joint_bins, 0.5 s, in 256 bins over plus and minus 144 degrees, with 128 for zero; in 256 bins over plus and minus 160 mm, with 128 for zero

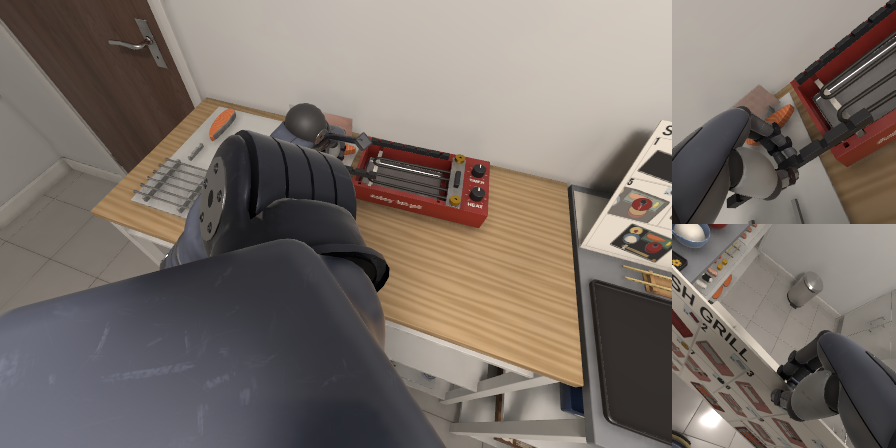R joints -4 124 7 125 93 -68 85, 417 -375 334, -16 14 -98, 73 -65 -21, 0, tips 15 39 124, 21 54 125, 4 50 126, -13 46 121, -27 50 109. L joints -34 19 58 127 27 -80 23, 229 582 112, 1 2 -100, -58 -81 -3, 7, tips 15 -36 124, 24 -58 125, 7 -58 126, -10 -43 56, -22 -42 51. Torso joints 797. Base. Head 73 56. Camera 72 68 646, 17 53 -83, 95 -30 0

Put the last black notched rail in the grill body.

128 128 128 128 128 128 128 0 128 128 128 128 128 128 128 128 128 128 128 128 128 128 128 141 132 109 130 114 117 139 0 128 128 128 128 128 128 128 128 128 128 128 128 128 128 128 128 128 128 128 128 128
